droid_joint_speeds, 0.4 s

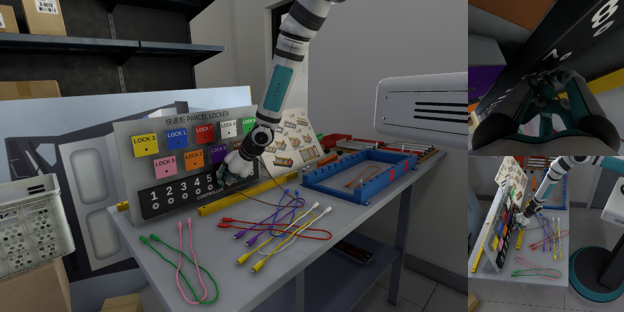R joints -26 66 89 143 17 47, 674 349 61, 48 43 -76, -79 -17 -59, 23, tips 0 15 123, 13 2 146, -14 -20 77, 11 -15 99, -10 3 144. Torso joints 826. Base. Camera -134 502 386, 94 -23 -27, -25 -97 -7

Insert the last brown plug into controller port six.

[0.00, 0.00, -0.02, -0.04, -0.01, 0.04, 0.80, 0.000, 0.000, 0.000, 0.000, 0.000, 0.000, 0.000, 0.000, 0.000, 0.000, 0.000, 0.000, 0.000, 0.000, 0.000, 0.000, 0.000, 0.000, 0.000]
